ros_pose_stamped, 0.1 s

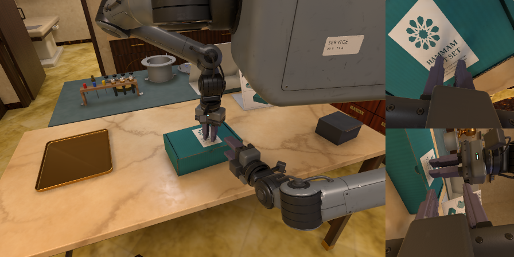R 150 127 952, 95 31 -11, 10 3 99, 40. L 283 171 898, 3 1 -100, -53 -85 -2, 20. Base. Camera -392 255 1402, 82 -3 -57, -6 -100 -4
right_pose: {position: {x: 0.1503, y: 0.1267, z: 0.9520}, orientation: {x: 0.437, y: 0.603, z: 0.540, w: 0.392}}
right_gripper: {position: 0.0402}
left_pose: {position: {x: 0.2826, y: 0.1711, z: 0.8983}, orientation: {x: -0.961, y: 0.276, z: -0.012, w: 0.009}}
left_gripper: {position: 0.0200}
base: {forward: 0.0000, left: 0.0000, turn_left: 0.000}

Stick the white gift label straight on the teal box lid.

right_pose: {position: {x: 0.1503, y: 0.1267, z: 0.9519}, orientation: {x: 0.437, y: 0.603, z: 0.540, w: 0.392}}
left_pose: {position: {x: 0.2750, y: 0.1680, z: 0.8899}, orientation: {x: -0.961, y: 0.276, z: -0.012, w: 0.009}}
base: {forward: 0.0000, left: -0.0001, turn_left: 0.000}
